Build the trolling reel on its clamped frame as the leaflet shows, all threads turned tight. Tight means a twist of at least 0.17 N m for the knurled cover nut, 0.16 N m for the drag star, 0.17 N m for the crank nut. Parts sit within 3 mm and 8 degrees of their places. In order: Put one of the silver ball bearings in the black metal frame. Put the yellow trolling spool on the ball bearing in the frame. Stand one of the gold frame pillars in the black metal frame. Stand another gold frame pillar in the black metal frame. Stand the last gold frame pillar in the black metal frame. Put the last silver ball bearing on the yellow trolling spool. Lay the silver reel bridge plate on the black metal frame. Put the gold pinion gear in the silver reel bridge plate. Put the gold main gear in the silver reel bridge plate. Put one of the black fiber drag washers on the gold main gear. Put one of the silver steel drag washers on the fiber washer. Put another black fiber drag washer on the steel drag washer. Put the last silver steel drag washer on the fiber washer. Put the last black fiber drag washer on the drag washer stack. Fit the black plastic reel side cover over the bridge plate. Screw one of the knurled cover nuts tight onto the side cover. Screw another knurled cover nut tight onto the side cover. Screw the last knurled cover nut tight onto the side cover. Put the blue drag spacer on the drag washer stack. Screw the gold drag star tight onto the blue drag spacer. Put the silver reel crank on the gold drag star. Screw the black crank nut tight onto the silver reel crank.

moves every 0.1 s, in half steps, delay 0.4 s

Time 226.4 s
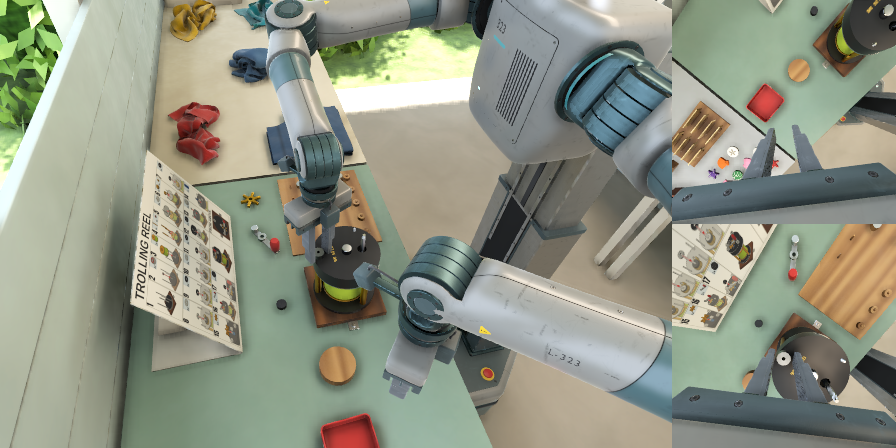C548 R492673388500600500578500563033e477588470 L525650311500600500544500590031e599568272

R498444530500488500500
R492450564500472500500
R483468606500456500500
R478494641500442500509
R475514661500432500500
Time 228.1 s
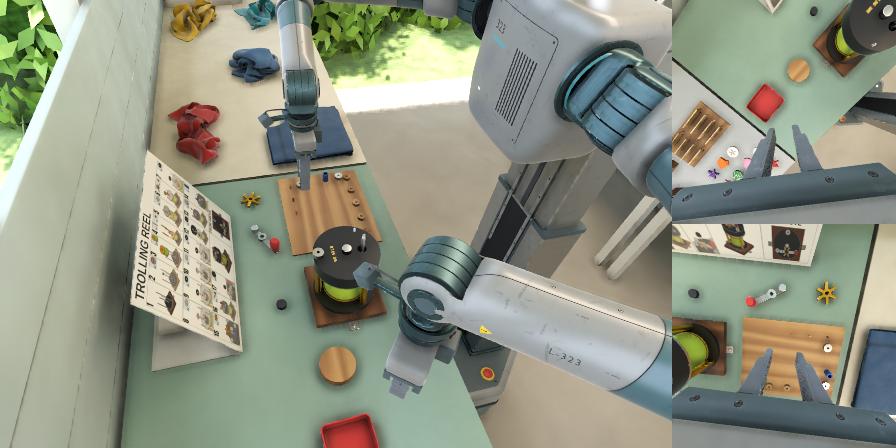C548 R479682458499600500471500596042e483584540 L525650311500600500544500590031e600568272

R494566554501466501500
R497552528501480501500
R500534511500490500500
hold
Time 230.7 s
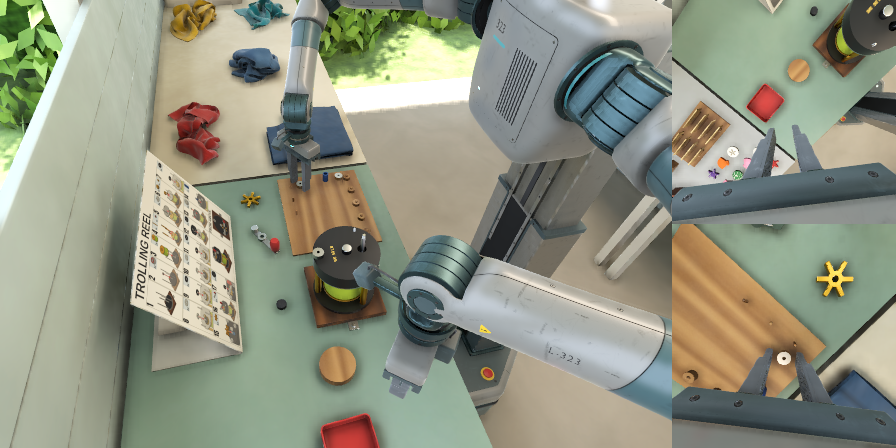C548 R475713484500600500428500569023e491595552 L525650311500600500544500590031e600568272

hold
R501488501500498500500
R503472500500492500500
R507446487500474500500
R514426472500454500500
R526408447500428500500e473444470
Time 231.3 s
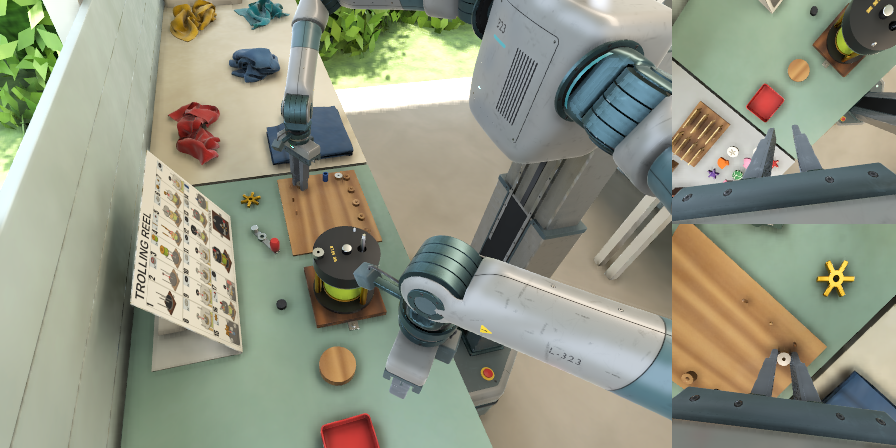C548 R475713484500600500428500569023e491595552 L525650311500600500544500590031e600568272

R535398421500406500500e461434449
R542394403500386500500e451428422
R547396390501374499500e447426406
R548400386501368499500e449426393 Le493498501
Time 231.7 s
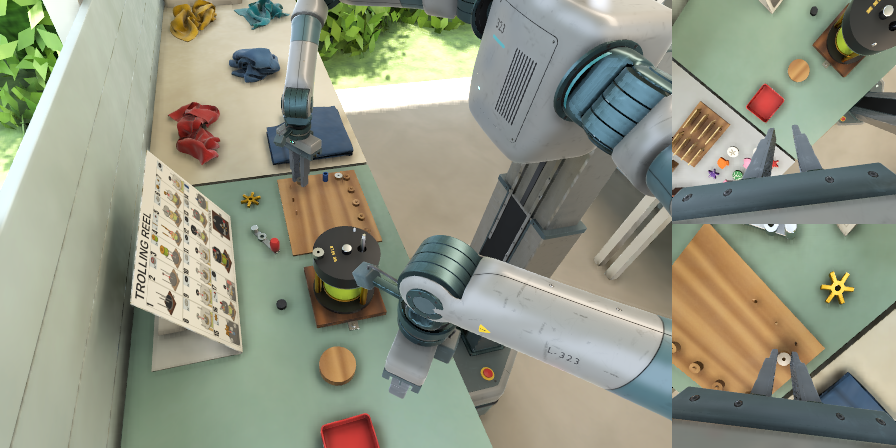C548 R477704481500600500417500556023e490589551 L525650311500600500544500590031e600568272

R551406383501364499500e452424382
R552412385500364500500e460426379 Le494502500
R552418385500364500500
R552424385500364500500
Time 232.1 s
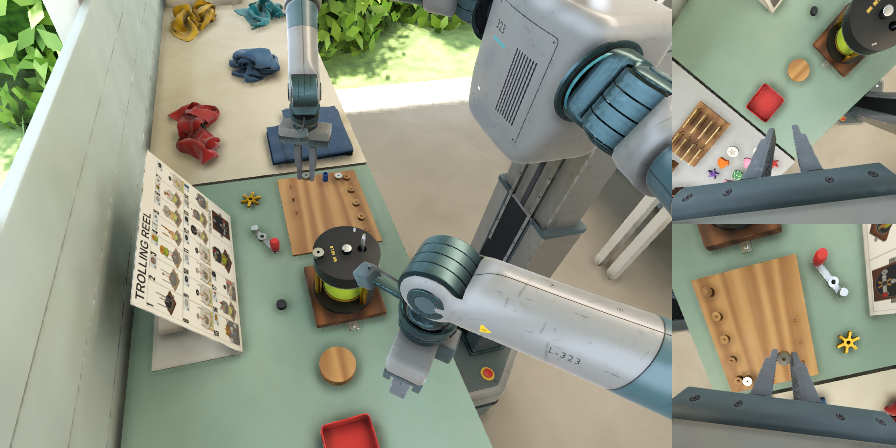C548 R483687465499600500400499496023e482577538 L525650311500600500544500590031e600568272

R551426383500364500500
R551432383500362500500e490444367
R552436382500362500500
R554440378500362500500
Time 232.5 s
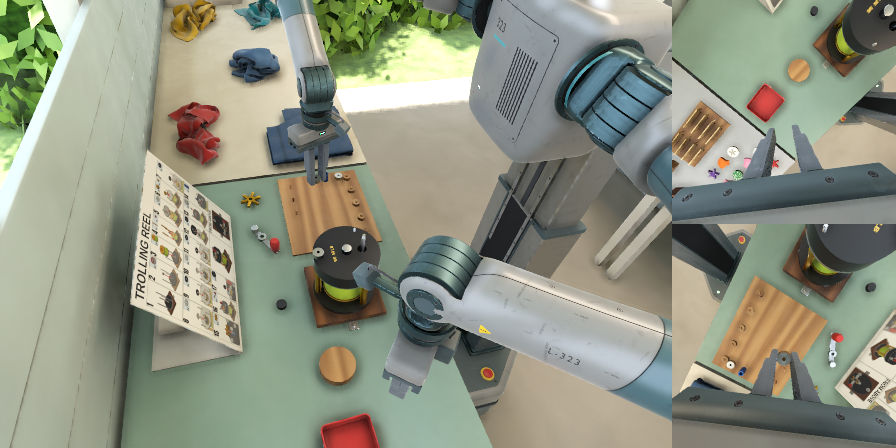C548 R491673446499600500431500428023e476566518 L525650310500600500544500590031e600568272

R555444376500364500500
R557450369500364500500e513476367
R558458365500364500500e522486359
R561472359500364500500e526500357
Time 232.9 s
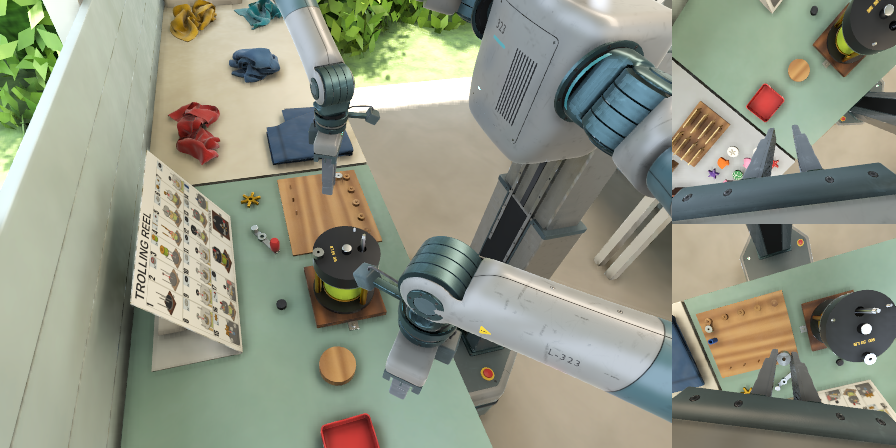C548 R499662426499600500502500400023e475557496 L525650310500600500544500590031e600569272

R563490358500366500500e531522355
R557520369499374499500e531542369
R549548390499388499500
R533568425497408500500
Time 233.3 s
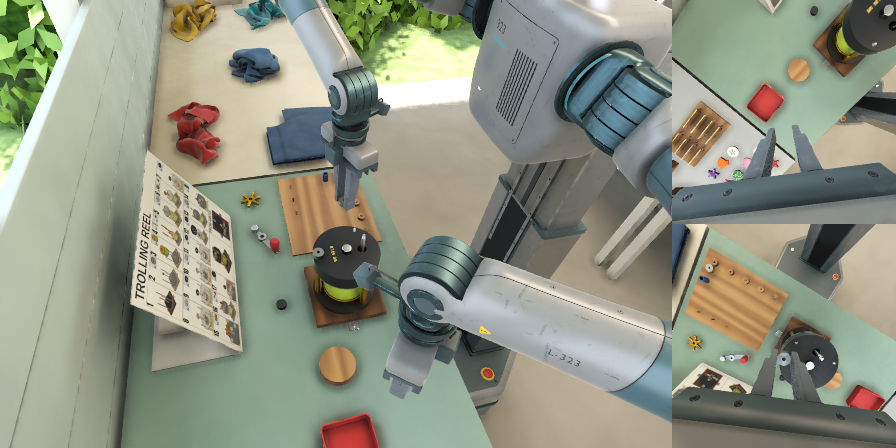C548 R508655405499600500571501429023e478554473 L525650310500600500544500590031e599568272

R520574455499428501500
R510562482499450501500
R504544493499468501500
R503524500
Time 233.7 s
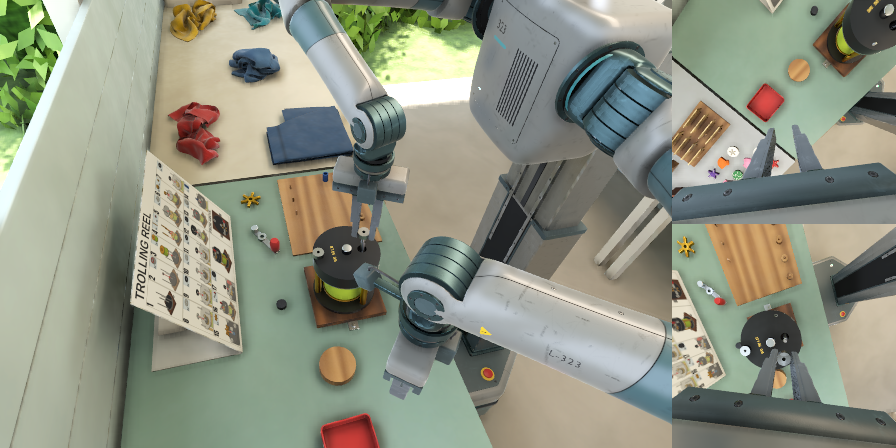C548 R517658383500600501600500491023e483562453 L525650310500600500544500590031e599568272

R501510501
hold
hold
hold
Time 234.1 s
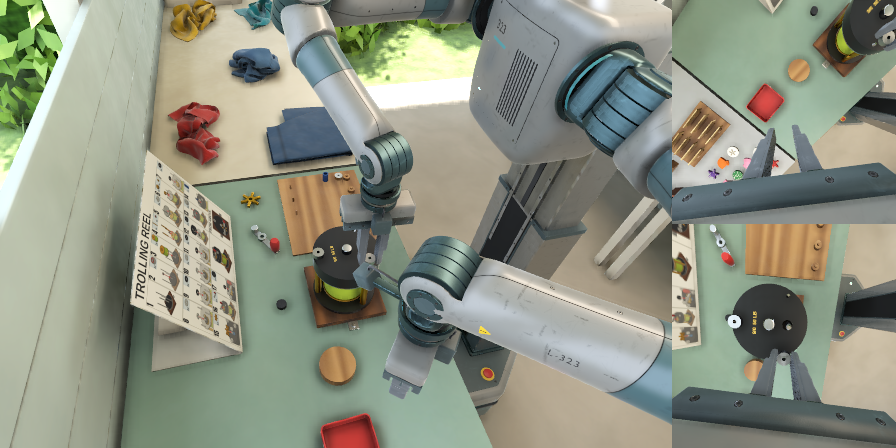C548 R518668379500600500598500519023e484568449 L525650311500600500544500590031e599568272

hold
hold
R501498504
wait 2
R501498504
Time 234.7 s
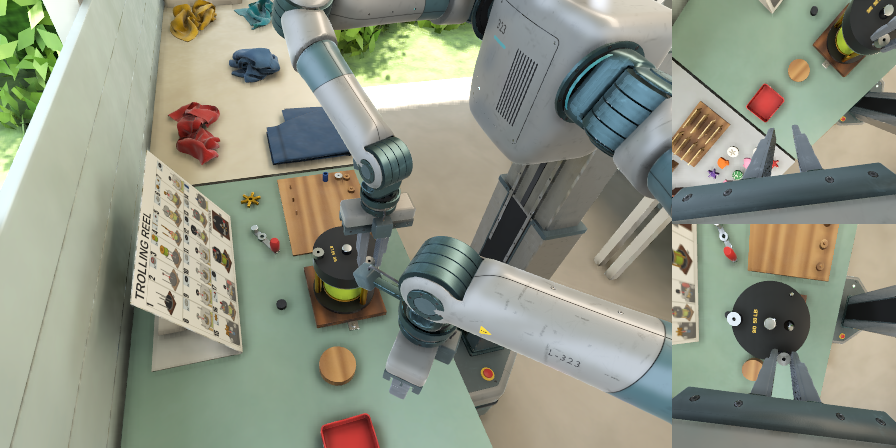C548 R518669379500600500598500521023e484569449 L525650310500600500544500590031e599568272

R501502504
R501506504
R501508504
R501508504
R501506504
R501506501
R501506501
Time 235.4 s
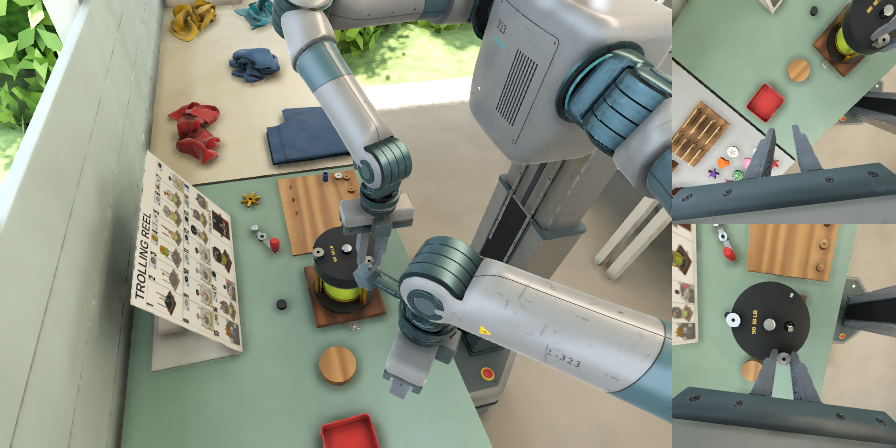C548 R518670380500600500598500521023e483569450 L525650310500600500544500590031e599568272

R501508501
R503508503
hold
R501498504
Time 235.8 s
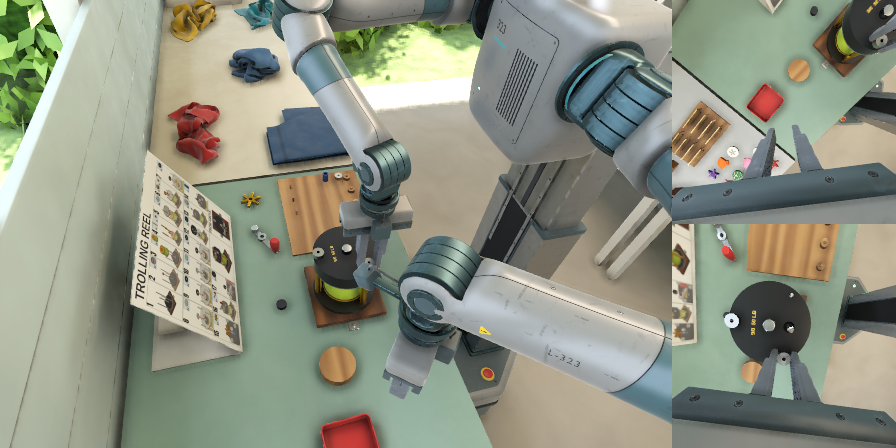C548 R518672380500600500598500520023e483570449 L525650310500600500544500590031e599568272

hold
hold
hold
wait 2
R501498504500548500500
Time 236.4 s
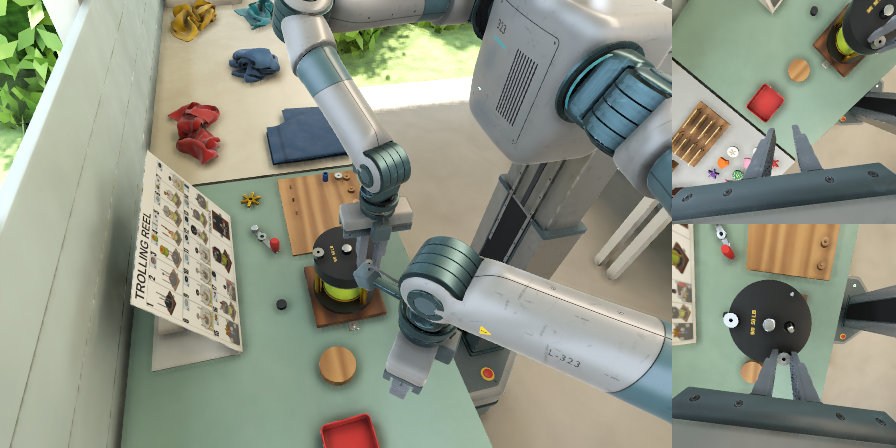C548 R518672379500600500598500521022e483571449 L525650310500600500544500590031e599568272

R501498504500594500500
R501498504499632499500
R501498504499646499500
R501498504499650499500e500502500
R501498504500652500500
R500498503500652500500
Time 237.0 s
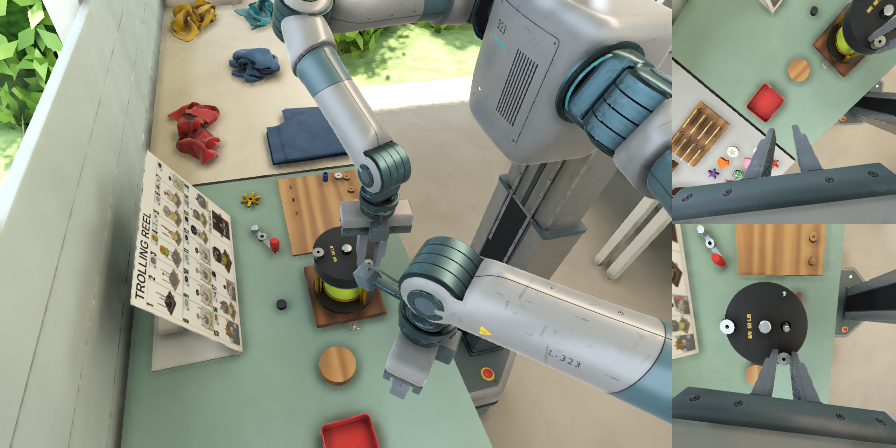C548 R518672379500600500600500491022e483571450 L525650310500600500544500590031e599568272

R500498503500654500500
R500498503500654500500
R500498503500654500500
R499498504500652500500e500506500
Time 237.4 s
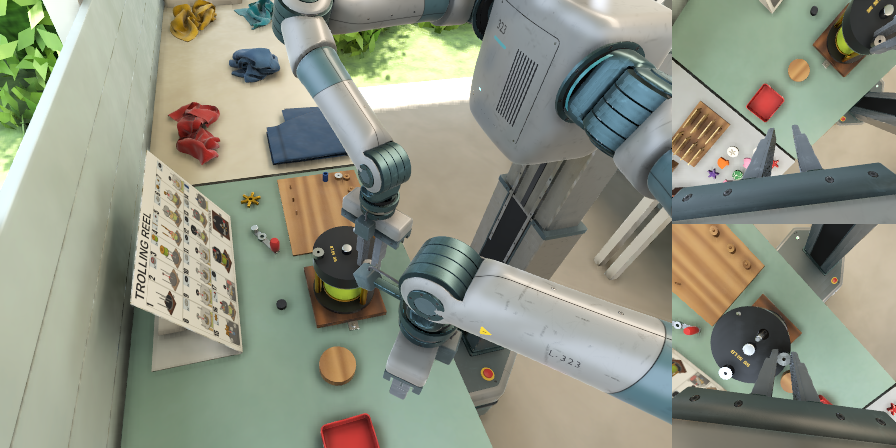C548 R518672379500600500560500420022e483571450 L525650310500600500544500590031e599568272

R499498504500652500500
R499500504500652500500
R500500506500654500500
R500500506500654500500
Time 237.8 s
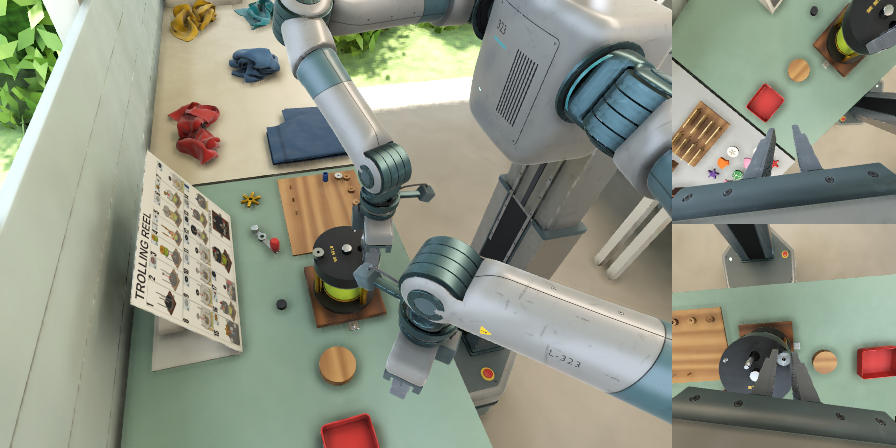C548 R518672379500600500479500402022e483573450 L525650310500600500544500590031e599568272

R500500506500654500500e500504500
R500500506500652500500
R500500506500652500500
R501500507500652500500
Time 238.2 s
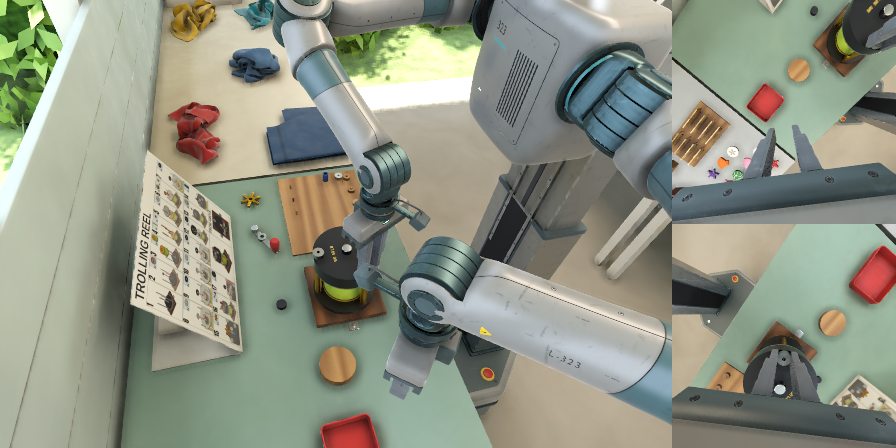C548 R518672379500600500413500451022e483574450 L525650310500600500544500590031e599569272

R501500507500652500500
R501500507500652500500
R501500507500652500500
R501500507500654500500e497506500
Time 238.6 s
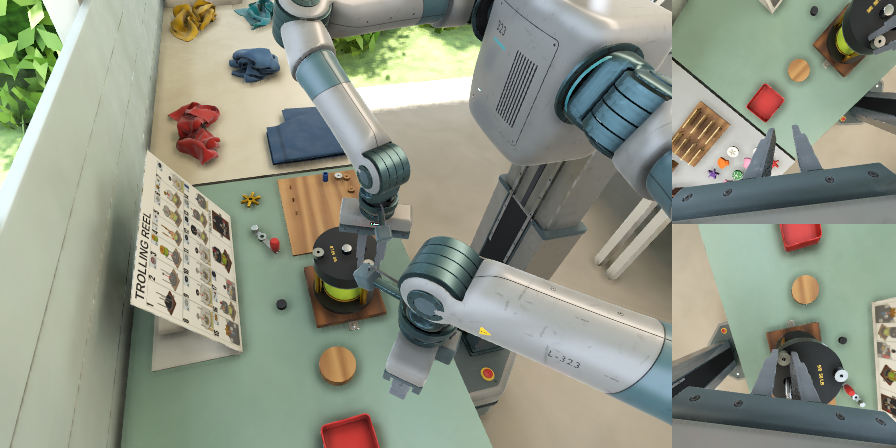C548 R518672379500600500406500534022e483574451 L525650310500600500544500590031e599569272

R501500507500654500500
R503500506500646500500
R503500506500576500500
R503500506500484500511
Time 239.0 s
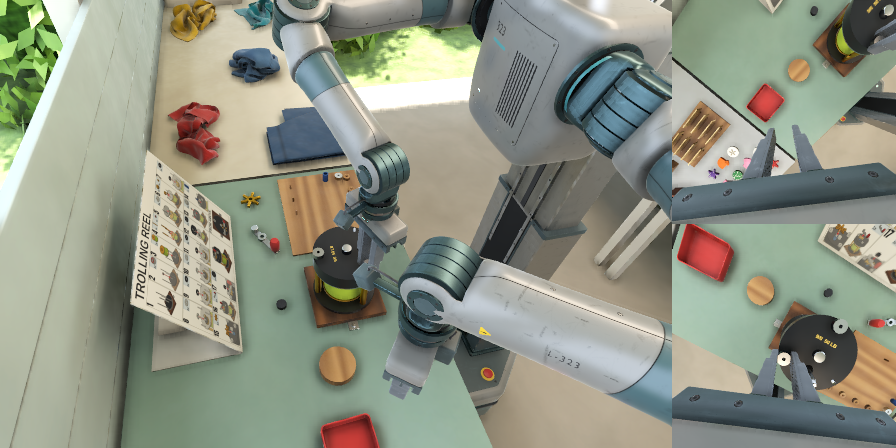C548 R518672379500600500463500593022e482576451 L525650310500600500544500590031e599569272

R503500506500406500500
R503498503500368500500
R501496501500354500500
R503496500500350500500e503490494
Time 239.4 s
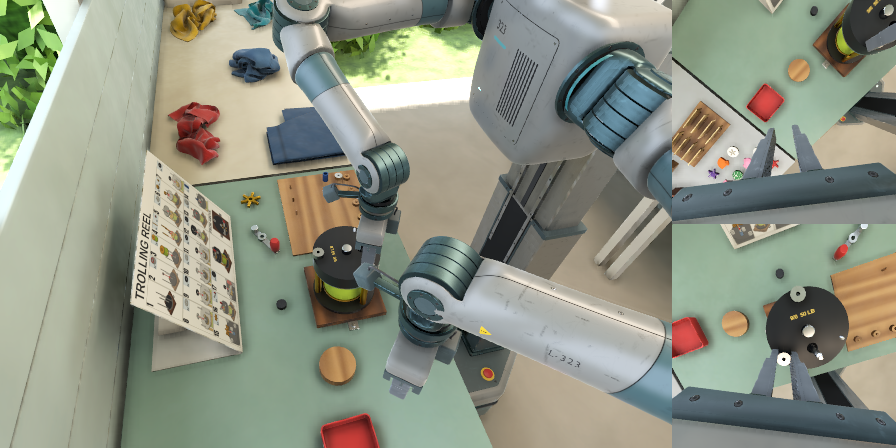C548 R518672379500600500527500596022e482576452 L525650310500600500544500590031e599568272

R501496501500348500500
R501498501500348500500
R503498503500348500500
R503498503500350500500e503494494
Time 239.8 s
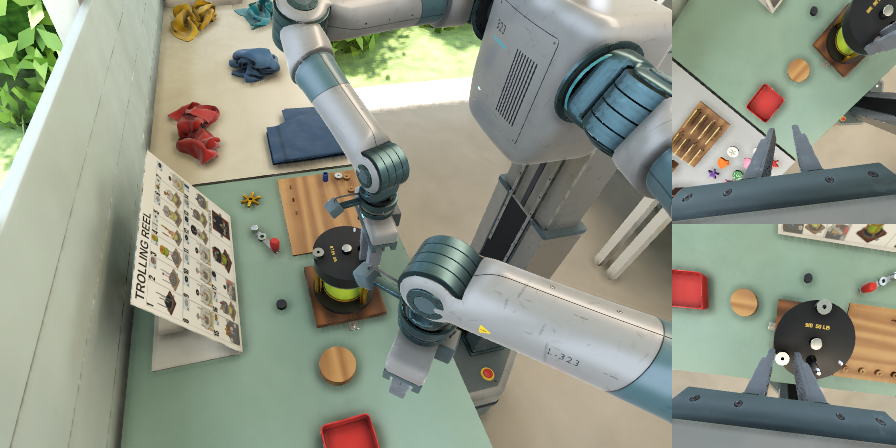C548 R518672380500600500459500591033e483575451 L525650311500600500544500590031e599568272

R503498503500350500500
R501498501500350500500
R501498501500348500500
R500498503499348499500e500496500
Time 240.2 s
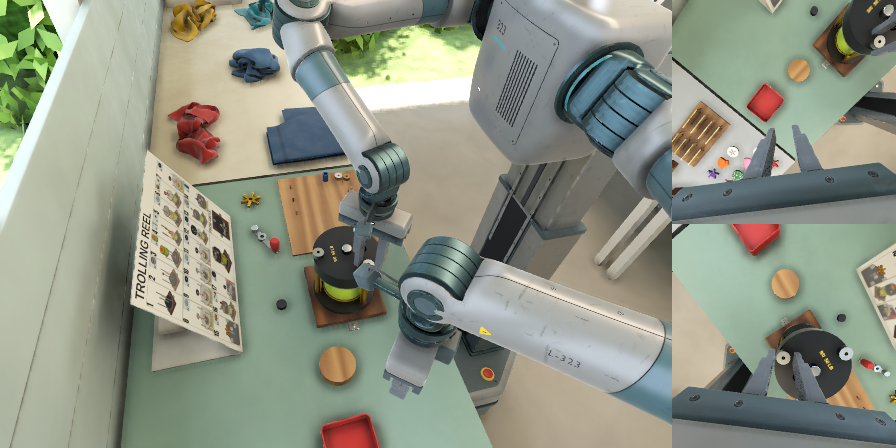C548 R518672380500600500404500528033e483574451 L525650310500600500544500590031e599569272

R501498504500348500500
R501498504500348500500
R503498503500348500500
R501498501500350500500
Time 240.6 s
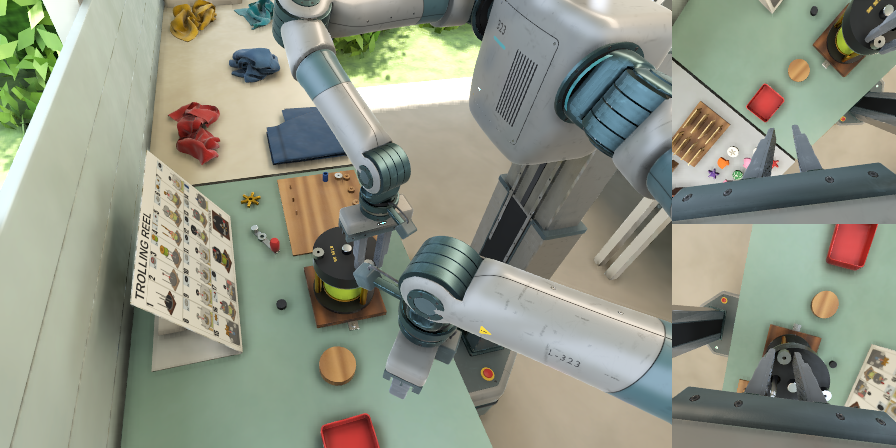C548 R518672379500600500415500447033e483573450 L525650310500600500544500590031e599569272

R501498501500350500500
R501498501500350500500e503496494
R503498503500348500500
R503498503500348500500
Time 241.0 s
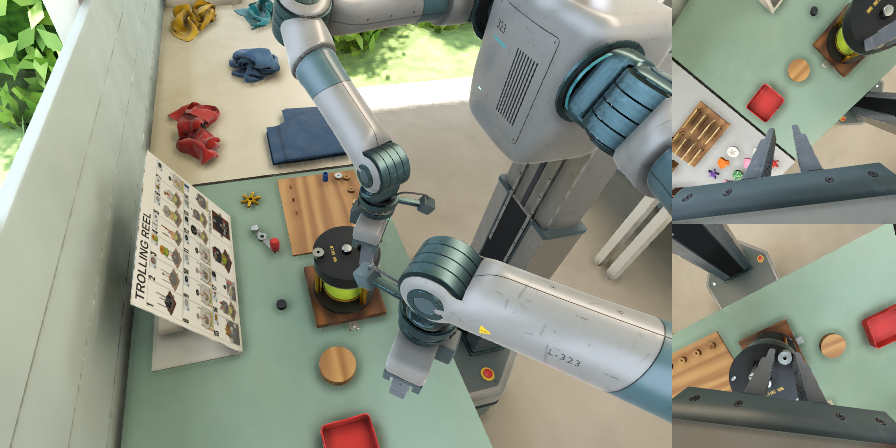C548 R518672380500600500485500401033e483572450 L525650310500600500544500590031e599568272

R503498503500348500500
R501498504500348500500
R500498503500350500500e503494494
R500500503500408500500
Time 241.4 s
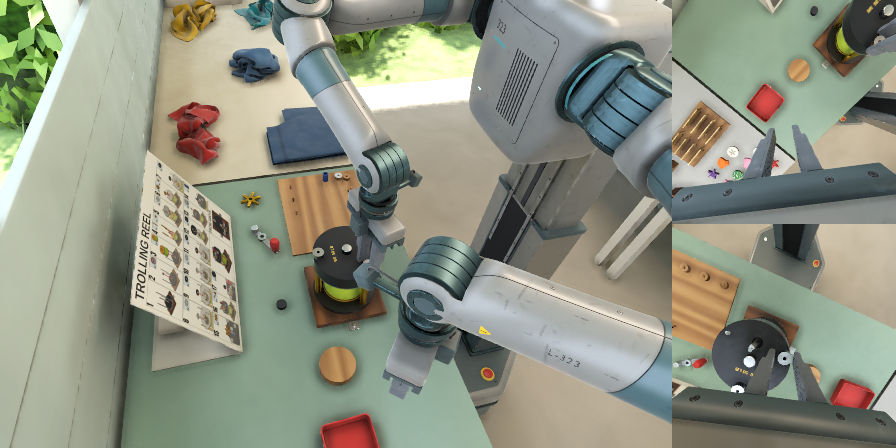C548 R518672379500600500564500423033e483572450 L525650310500600500544500590031e599568272

R501498501499500501500
R503498503499582501484
R503498503500628500500
R501498504500644500500
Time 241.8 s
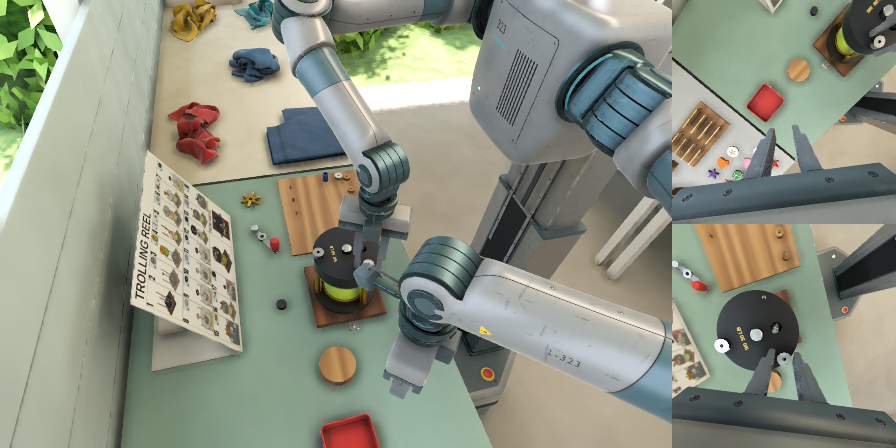C548 R518672380500600500600500497033e483571450 L525650310500600500544500590031e599568272

R500498503500650500500
R500498503500652500500e500502500
R500498503500652500500
R499498504500652500500
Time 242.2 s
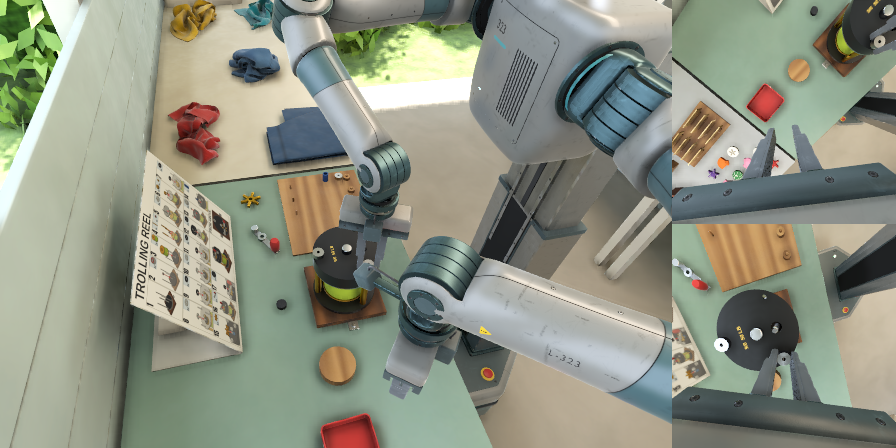C548 R518672379500600500591500459023e483571450 L525650310500600500544500590031e599568272

R499498504500652500500
R499498504500652500500
R499498504500652500500
R500498506500652500500
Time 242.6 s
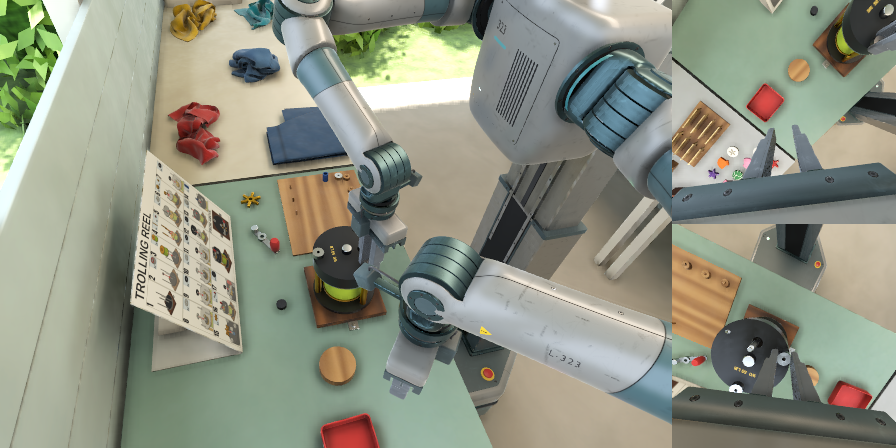C548 R518672379500600500530500404023e483572450 L525650310500600500544500590031e599569272

R500498506500652500500e500502500
R498498507500652500500
R498498507500652500500
R498498507501652501500
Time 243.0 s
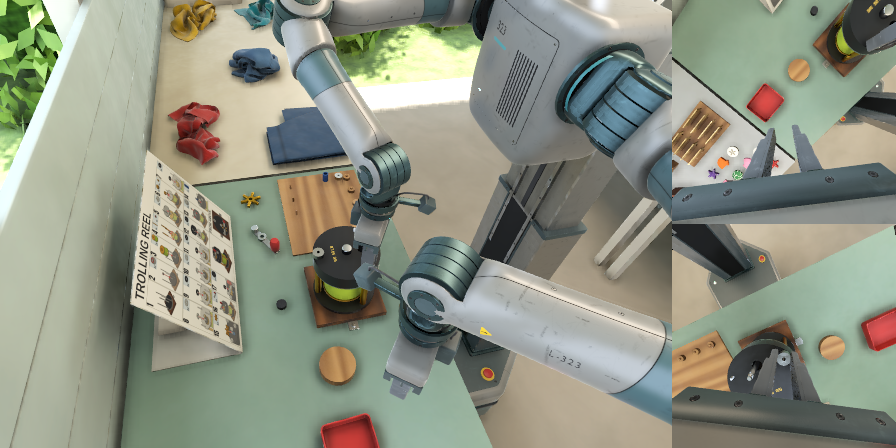C548 R518672379500600500447500415023e483573450 L525650310500600500544500590031e599569272

R501498507501652501500
R501498507501650501500
R501498507500650500500
R501498507500652500500e501506496
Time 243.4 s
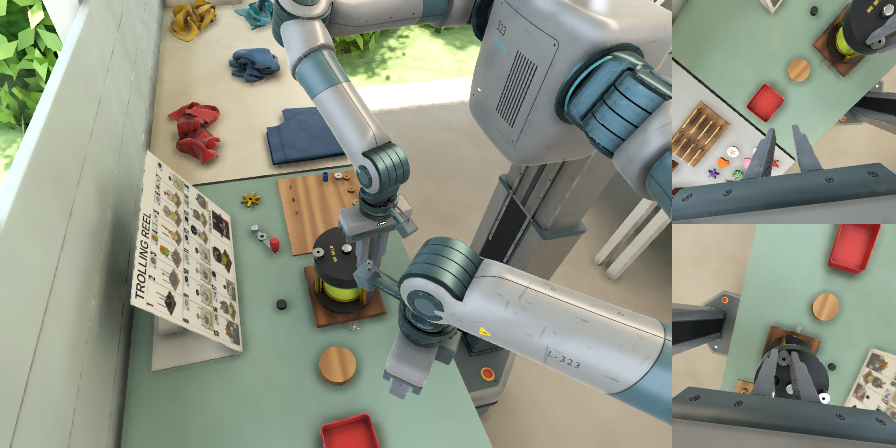C548 R518672379500600499401500484023e483574451 L525650310500600500544500590031e599569272

R501498507501652499500
R501498507501652499500
R503498506501652499500
R503498506500652500500
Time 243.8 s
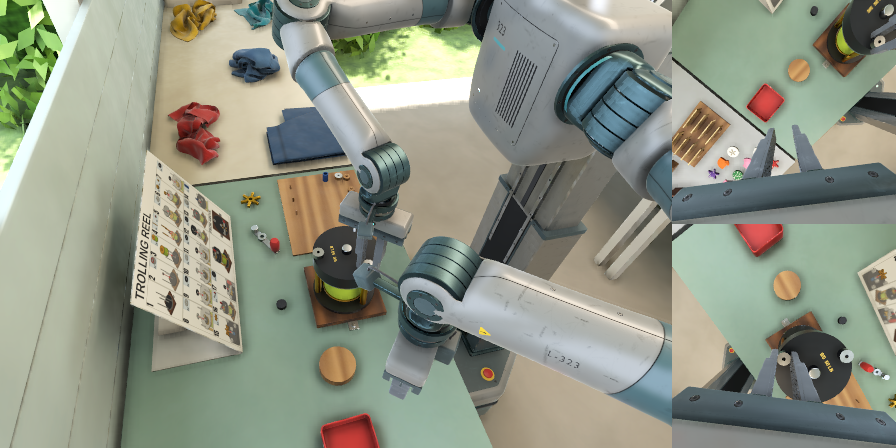C548 R518672379500600499423500564023e483575451 L525650310500600500544500590031e599569272

R503498506500630500500e500508500
R503498506500584500500
R503498506500542500500
hold
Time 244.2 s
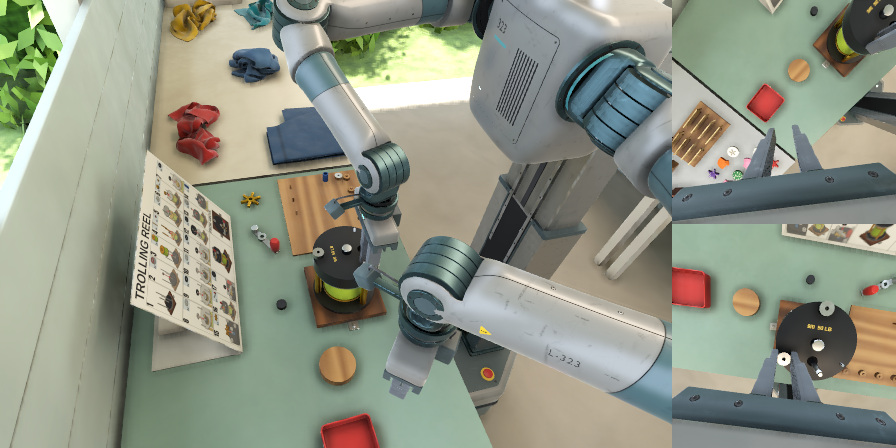C548 R518672379500600500498500600023e482576452 L525650310500600500544500590031e599568272

hold
hold
R503498503
hold
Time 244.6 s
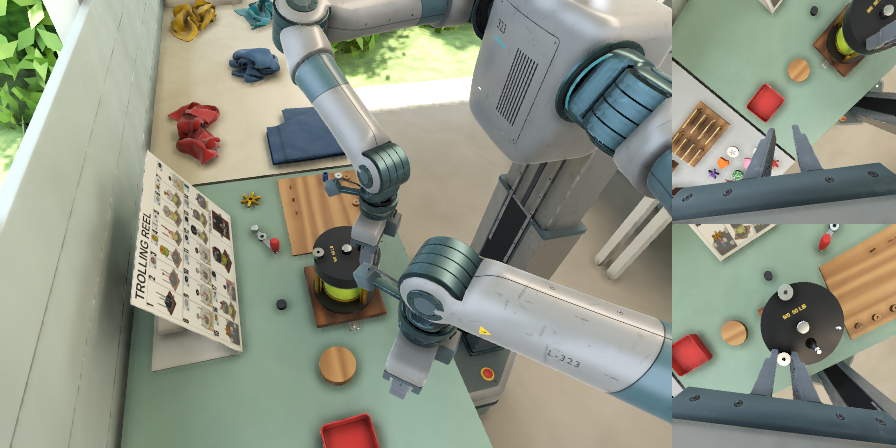C548 R518672379500600500543500590023e482577452 L525650310500600500544500590031e599568272

hold
hold
R503498503500500500500
hold
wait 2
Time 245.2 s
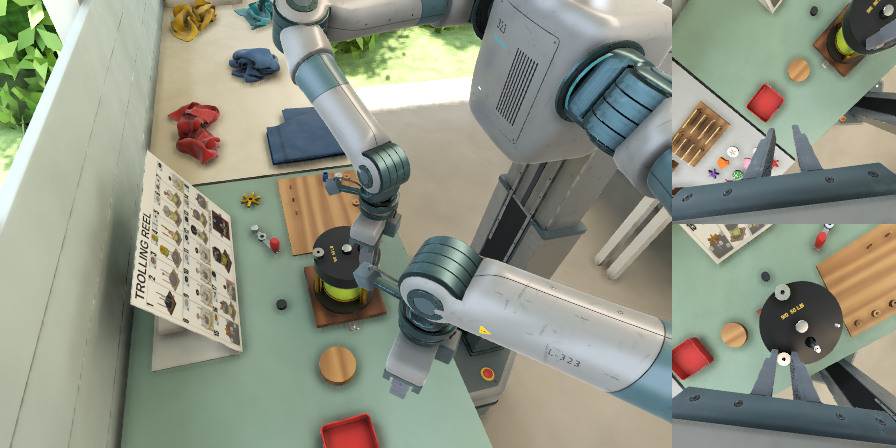C548 R518672379500600500545500590023e482577451 L525650310500600500544500590031e599568272

hold
R503498503500460500510
R501498504501420499500
R501498504501384499500
R501498504500366500500
R503498503500356500500
R503498503500350500500e502492493
R501498501500350500500
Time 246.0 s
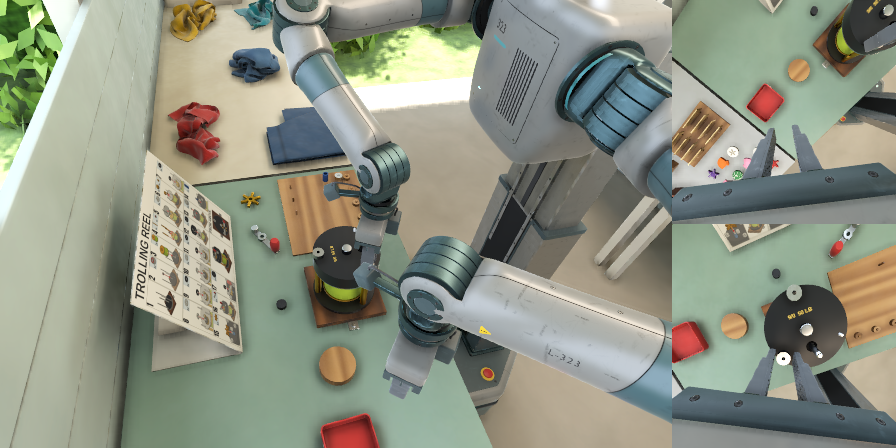C548 R518672380500600500512500599033e482576451 L525650310500600500544500590031e599568272

R501498501499348499500
R501498501499348499500
R501500504500348500500e503492494
R501500504500350500500
